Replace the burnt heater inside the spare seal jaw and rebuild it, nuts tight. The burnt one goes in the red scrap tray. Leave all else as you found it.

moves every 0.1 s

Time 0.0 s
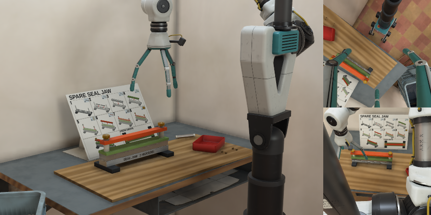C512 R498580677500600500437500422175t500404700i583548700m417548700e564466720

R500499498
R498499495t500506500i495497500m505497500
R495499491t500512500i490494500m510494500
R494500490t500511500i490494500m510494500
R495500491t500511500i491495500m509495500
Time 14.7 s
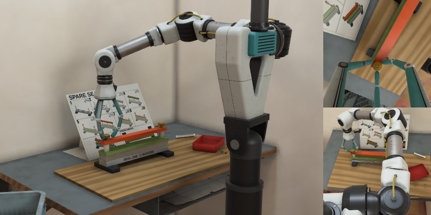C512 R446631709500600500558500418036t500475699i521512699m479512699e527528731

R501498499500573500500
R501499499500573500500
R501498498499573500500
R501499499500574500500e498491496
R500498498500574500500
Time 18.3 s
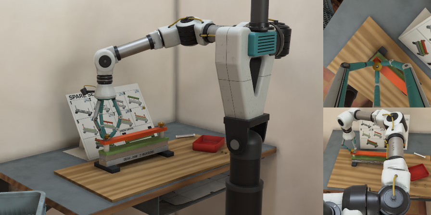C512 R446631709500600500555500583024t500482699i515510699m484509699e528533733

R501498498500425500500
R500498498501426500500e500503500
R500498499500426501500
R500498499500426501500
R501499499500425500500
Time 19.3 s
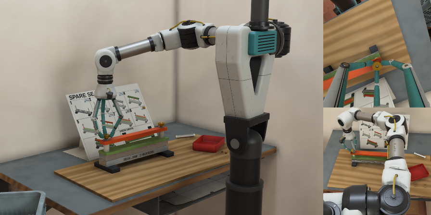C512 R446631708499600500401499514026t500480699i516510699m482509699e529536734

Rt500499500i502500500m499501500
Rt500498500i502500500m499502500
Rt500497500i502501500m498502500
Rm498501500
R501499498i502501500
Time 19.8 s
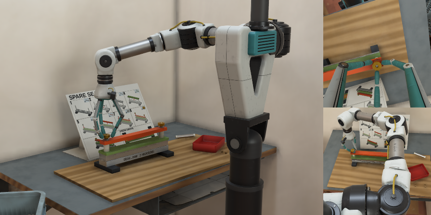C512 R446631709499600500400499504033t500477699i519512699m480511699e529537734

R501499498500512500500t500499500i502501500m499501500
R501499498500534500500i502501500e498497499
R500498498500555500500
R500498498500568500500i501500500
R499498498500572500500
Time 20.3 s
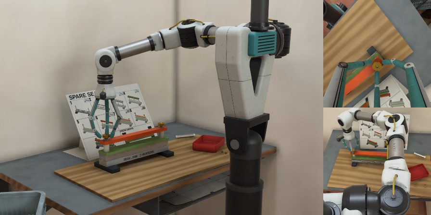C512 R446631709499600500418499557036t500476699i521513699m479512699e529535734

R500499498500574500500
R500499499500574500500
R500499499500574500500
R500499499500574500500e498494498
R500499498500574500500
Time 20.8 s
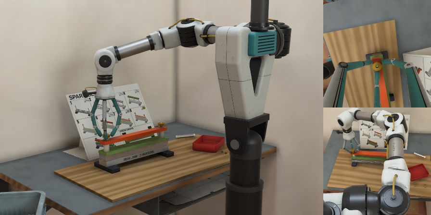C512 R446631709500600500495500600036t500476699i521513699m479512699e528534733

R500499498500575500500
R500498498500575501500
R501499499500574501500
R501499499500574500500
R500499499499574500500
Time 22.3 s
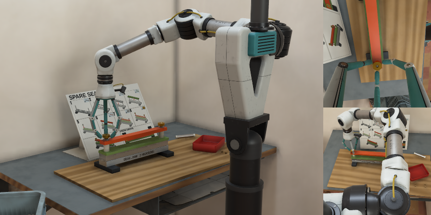C512 R446631709499600500512500401036t500476699i521513699m479512699e527526731

R500499499500574500500
R501499499499575500500
R501499499499575500500
R501498498499566500500t500504500i496497500m504498500
R500498498500550500500
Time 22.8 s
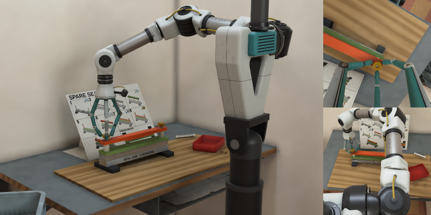C512 R446631709500600500423500437034t500477699i520512699m480512699e526522729

R500499498500532500500t500504500i496498500m504498500
Ri497498499m503498499
R500499499500507500500t500508497i489494496m510494496
Rt500514495i482490493m517490493
Rt500515495i480489493m519489493
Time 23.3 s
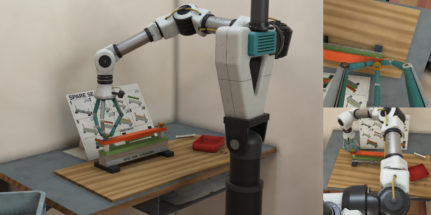C512 R446631709500600500408500461024t500481698i516509699m485509698e525521729

Ri481489493
R500498498500496500500
R500498498500477500500
R500498499500455500500
R500498499501437500500
R500498499501429500500
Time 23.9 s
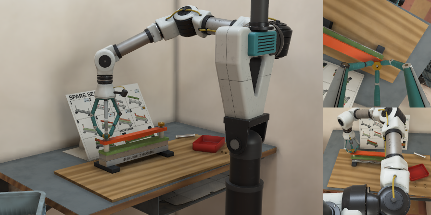C512 R446631709500600500428500430024t500481698i516509699m484509698e526523730

R500498499501427500500
R500498499501426500500
R500498499500426500500e502509503
R500498499500426500500
R500498499500426500500
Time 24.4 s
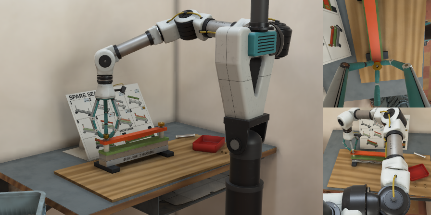C512 R446631709500600500521500402024t500482698i516509699m484509698e527527731

R500498499501426501500
R500498498501425501500
R500498498501425501500
R500498498501425500500e499506500
R500498498501426500500
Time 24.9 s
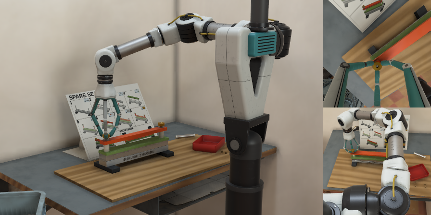C512 R446631709499600500594501467024t500482698i516510699m484509699e528530732

R500498498501426500500
R500498498500426500500i482487493m519489493
R500498498500425500500
R500498498500425500500
R500498498500425500500
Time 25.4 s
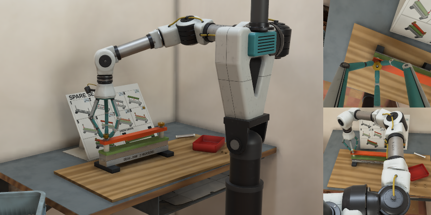C512 R446631709500600500578500563024t500482698i516509699m484509699e528532733

R500498498500426500500e502506501
R500499498500426500500
R500498498500426501500
R500498498500425501500
R501498498500425501500m520490492
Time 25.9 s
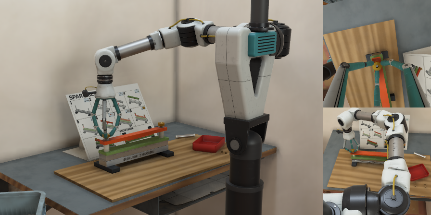C512 R446631709500600500487500599024t500482698i515509699m484509699e529534733

R501498498501425500500e499503500
R500498498501426500500
R500498498501426500500
R500499498500429500500t500510497i486491495m515492495
R500499498500441500500t500503499i495497498m505497498
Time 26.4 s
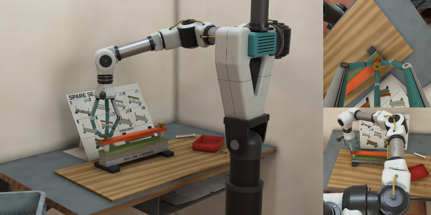C512 R446631709499600500413499550024t500482698i516509699m484509699e529535734

R500499498500458500500t500499500i501500500m500501500
R501498499500476500500t500499500i501501500m499501500
Rt500499500i502501500
R501499499t500498500i502501500m499502500
Ri502500500
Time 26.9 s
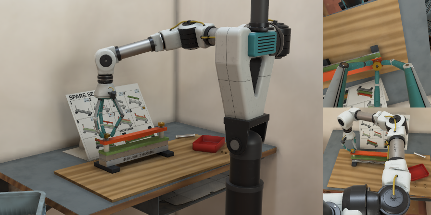C512 R446631709499600500400499504029t500479699i518511699m482510699e530536734

hold
Rt500499500i502501500m499501500
Rt500498500m498501500
Ri502501500
Rt500499501
R501500499
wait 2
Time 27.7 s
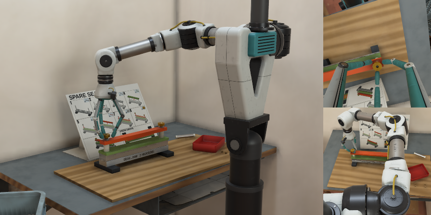C512 R446631709499600500400499504036t500476700i521512699m479513699e530536734

hold
hold
R500498499500522500500
R500498499500545500500e499496499
R500498498500564500500
R500499498500572500500
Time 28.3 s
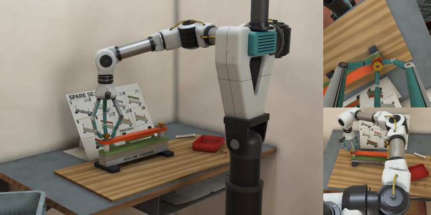C512 R446631709499600500408500539036t500476700i522512699m479513699e529535734

R500499497500574500500
R500499498500574500500
R500499498500574500500
R500499498500574500500e497496498
R500499498500574500500
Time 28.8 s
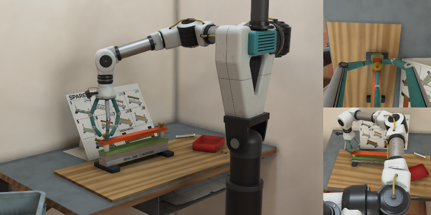C512 R446631709499600500485500599036t500476700i522512699m479513699e529534734

R500499499500574500500
R500498499499574500500
R500498499499574500500
R500499499500575500500e499495499
R500499499500575500500
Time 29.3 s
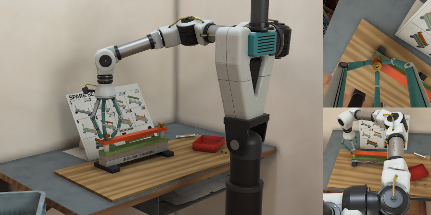C512 R446631709500600500569501572036t500476700i522512699m479513699e528532733

R500499498500574500500
R500499499500574500500
R501499499500574500500
R500499499500574500500e498492497
R500499498500574500500
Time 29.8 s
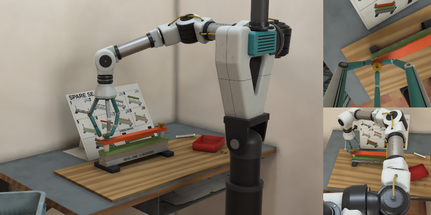C512 R446631709499600500595501469036t500476700i522512699m479513699e528530732

R500499499500574500500
R500498499500575500500
R501498499500575500500
R501499499499574500500
R501499498499574500500
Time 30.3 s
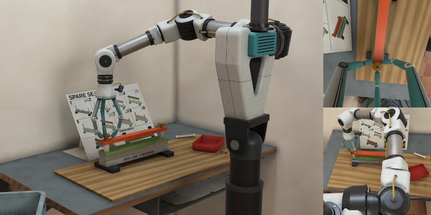C512 R446631709500600500523500403036t500476700i522512699m479513699e527526731

R500499498499574500500
R501499499500574500500
R501499498500574500500e496491495
R501499499500572500500t500503500i498499500m501499500
R500499498500559500500t500505500i496498500m503498500
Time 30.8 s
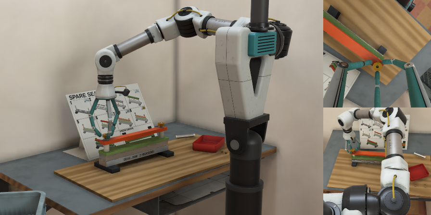C512 R446631709499600500429500429035t500477700i521512699m479513699e526523730

R500499499500542500500t500505500
R500499498500524500500i496498500m503498500
Rt500502499
Rt500507498i492496497m507496498
Rt500508497i490495496m509495497
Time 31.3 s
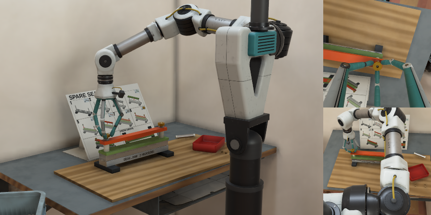C512 R446631709500600500408500461027t500481699i518510699m483510699e526521729

Rt500509497i488494496m510494496
Rt500510497i486493496m512493496
Ri486493495
hold
R500498498
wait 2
R499498498500477500500
R499498499500454500500
R499498499500435500500
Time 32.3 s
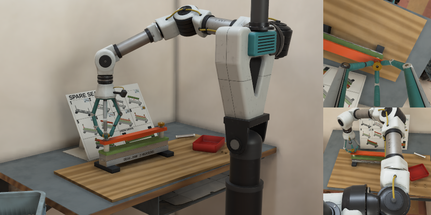C512 R446631709500600500422500437025t500482699i516510699m483509699e526522729

R500498499500428500500t500512497i486491495m515493495
R500498499501426500500t500513496i484489494m517492494
R500498498501426500500t500515495i481488493m519491493
R500498498501426500500t500512496i484490494m515492494e501508502
R500498498500426500500t500509497i487493495m512494496
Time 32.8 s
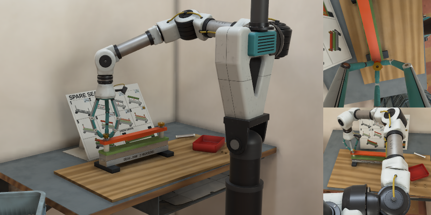C512 R446631709500600500511500401024t500482699i517509699m484510699e527526731

R500498498500426500500
R500498498500425500500
R500498498501425500500t500510497i486491495m513493495
R500498498501425500500i487492495m512494495
R500498498501426500500i486491495m514493495
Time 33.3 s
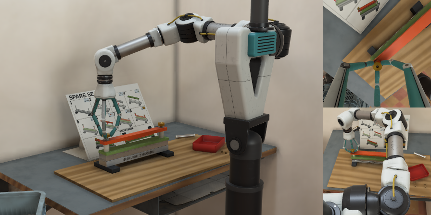C512 R446631709500600500591500458025t500482699i517510699m484510698e528529732

R500498498500426500500i487492496m513494496e501504501
R501498498500426500500
R501498498500425501500
R501498498501425501500
R501498498501425501500i486491494m514493495
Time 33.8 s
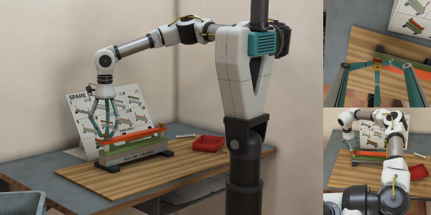C512 R446631708499600500583501556025t500482699i517510699m484510699e528531733

R501498499501426500500i487491495m513494496
R501498499501426500500t500509497
R501498499500426500500
R500498499500425500500
R500498499500425500500t500510497i486492495m514494495
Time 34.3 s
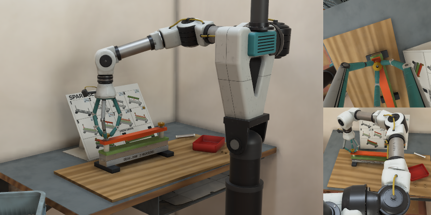C512 R446631708499600500496500600025t500482699i517509699m484510699e529534734

R500498499501425500500i487492495m513494495e500504500
R500498499501426500500
R500498499501426500500t500511497i485491495m515493495
R500498498500426500500t500513496i483490493m517492494
R500498499500428500500t500511497i486492495m513494496
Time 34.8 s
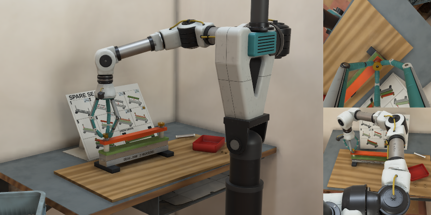C512 R446631709500600500413500549024t500482699i517509699m484509698e529535734

R500498499500441500500t500503499i495497499m504498499
R500498498501458500500t500499500i501500500m499500500
R500498498501476500500t500499500i501501500m499501500
Rt500499500i502501500m499502500
Rt500498500i502501500m499502500
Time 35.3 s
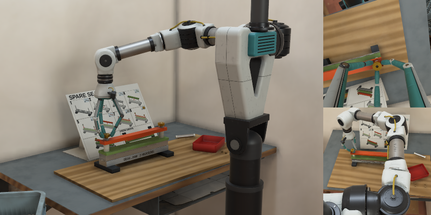C512 R446630709499600500400499503030t500479699i519510699m482511699e529536734

Ri502501500m499501500
hold
Rt500498500i501501500m499500500
R501499499i501501500m498501500
Rt500498500
hold
R501500499
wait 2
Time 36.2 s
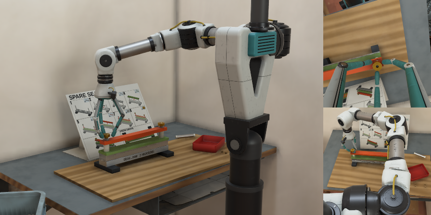C512 R446631709500600500400500503036t500475699i521512699m479512699e529537734

R501499499500522500500e501496500
R501499498500544500500
R500498498500562500500
R500499498500568500500
R500499498500570500500
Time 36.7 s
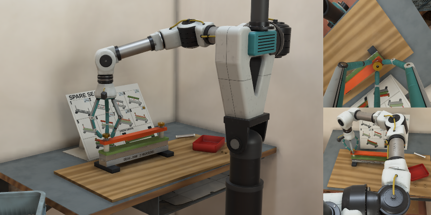C512 R446631709500600500416500554036t500475699i521512699m479512699e529535734

R500499498499571500500
R500499498500572501500
R500499498500572501500e500496500
R500499499500572500500
R500498499499572500500
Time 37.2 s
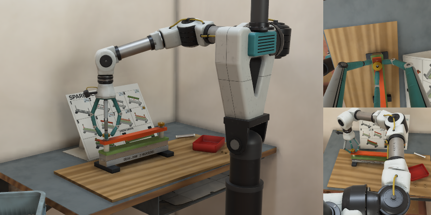C512 R446631708499600500499500600036t500475699i521512699m479512699e529534734

R500498499499572500500
R500498499500571500500
R500499498500571500500e498495498
R500499498500571500500
R500499499500572500500
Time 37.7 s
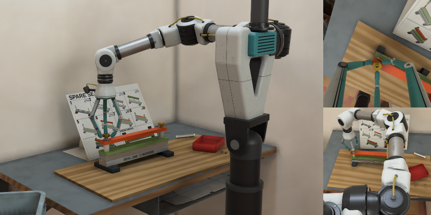C512 R446631709500600500576500564036t500475699i521512699m479512699e528532733

R501500499500569500500t500502500i498499500m501499500
R500499499500557500500t500504500i496498500m503498500
R500499499500541500500i496498500
R500498499500523500500t500504500i497498500m503498500
R500499499500511500500t500502500i497498500
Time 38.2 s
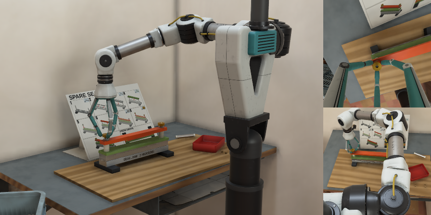C512 R446631709499600500599500487028t500480699i518510699m482511699e528530733

Rt500507498i490494497m510495497
Rt500513496i482490493m517490494
Rt500515495i480489492m520489493
hold
R501498498
R501498498500496500500t500513496m519489493
R501498498500477500500
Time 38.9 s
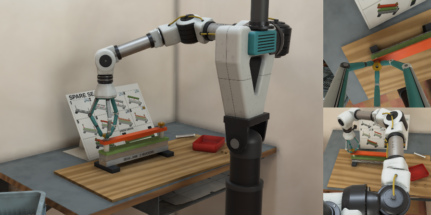C512 R446631709499600500599500485024t500482698i515509699m483509699e528530733

R501498498501456500500e500503500
R501498498501438500500
R501498498501430500500
R501498498500427500500
R501498498500427500500
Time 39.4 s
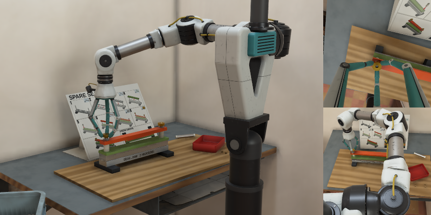C512 R446631709500600500582500557024t500482698i515509699m483509699e529532733

R501499498500426500500e500506501
R501499498501426500500
R501498498501426500500
R502498498501426500500
R502499499500427500500
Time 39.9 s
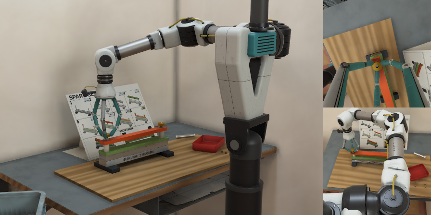C512 R446631709499600500496500600024t500482698i516509699m484509699e529534734

R502499499500427500500
R502499499500427500500e501504501
R502499499501426500500
R501499499501426500500
R501499499501430500500
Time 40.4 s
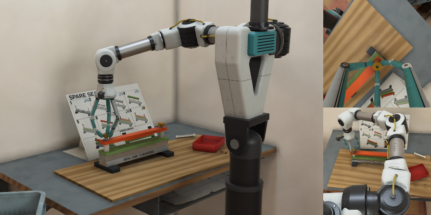C512 R446631709499600500419499558024t500482698i516509699m484510699e530535734

R501497499500449500500
R501496499500471500500
R501496499
hold
hold
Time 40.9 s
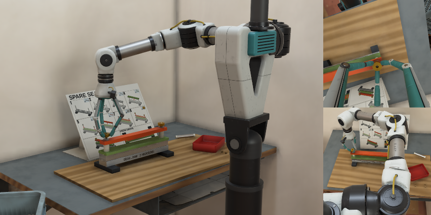C512 R446630709499600500400499507024t500482698i516509699m484510699e530536735

hold
R500493499
R501487499500502500500
R501480499500507500500i480490492m518488492
R500477497500512500500
R497481492500516500500
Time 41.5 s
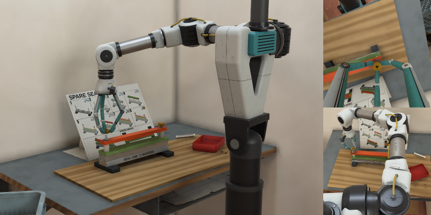C512 R447625709499600500401499512024t500482698i516509699m484510699e531533735

R493489485500518500500
R487500476500520499500
R482509467500521499500
R477518457500521500500
R473525450501522500500
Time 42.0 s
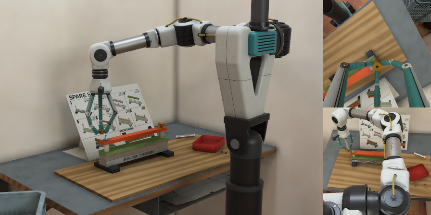C512 R441626700500600500408500538024t500482698i515509699m484509699e524534729

R473534449501522500500
R475543453500522500500
R481552464500521501500
R488557476500521501500
R494555487501521501500
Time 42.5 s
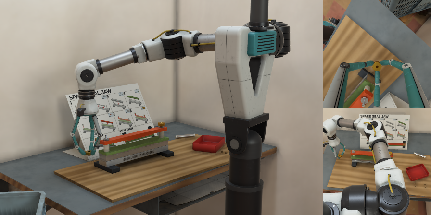C512 R432643683500600500423500564024t500482698i515509699m484509699e513545713

R498549493500520501500
R499537497500519501500
R500526499500516501500
R500514499500511501500
hold
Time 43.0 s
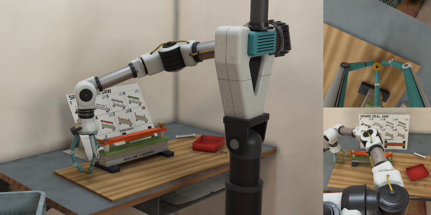C512 R431658682500600500440500580024t500482698i515509699m484509699e512555708

hold
hold
hold
R501502498
R501506498
R501509499
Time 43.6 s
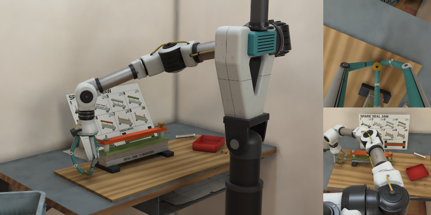C512 R431660682499600500443500582024t500482698i515509699m484509699e512556708

R500510499t500509497i485493494m514491494
R500507499501501500500t500503499i495497498m505497498
R500503499t500499500i501500500m500501500
Rt500499500i501501500m499501500
R501499499500500500500t500499500i501501500m499501500
